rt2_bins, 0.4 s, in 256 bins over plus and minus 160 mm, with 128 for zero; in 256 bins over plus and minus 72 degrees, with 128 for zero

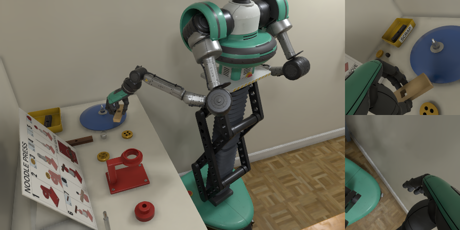R 134 -198 820, -42 -1 -91, 91 3 -42, 96, tips 15 -12 123, 21 106 124, 4 106 125, -13 107 122, -28 104 102. L 171 515 1008, 0 -2 -100, -68 -74 1, 22, tips 15 -27 124, 23 -65 125, 6 -65 125, -10 -43 55, -22 -42 51. Base. Camera -757 959 1711, 63 -51 -58, -62 -79 1

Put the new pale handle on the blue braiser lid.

0 128 128 128 128 128 128 0 128 128 128 128 128 128 128 128 128 128 128 128 128 128 128 205 131 131 128 129 149 236 128 128 128 128 128 128 128 128 128 128 128 128 128 128 128 128 128 128
